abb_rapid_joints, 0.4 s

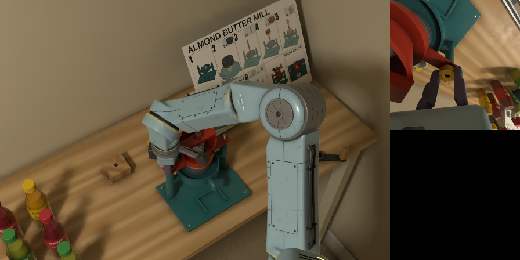R joints 39 36 55 113 -54 61 -31, 511 0 966, 0 -1 -100, -78 63 0, 27. Torso joints 508. Base. Camera -136 358 2062, 51 -35 -79, -55 -83 1
MoveAbsJ [39.4,35.6,55.0,112.8,-54.2,60.7,-31.5], vmax, fine, tool0;
g_MoveTo 27.4;
Set_torso [507.8];
Set_base [0.0,0.0,0.0];

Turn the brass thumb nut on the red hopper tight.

MoveAbsJ [32.4,32.8,45.1,110.8,-45.8,57.7,12.2], vmax, fine, tool0;
g_MoveTo 0.0;
Set_base [0.0,0.2,0.0];
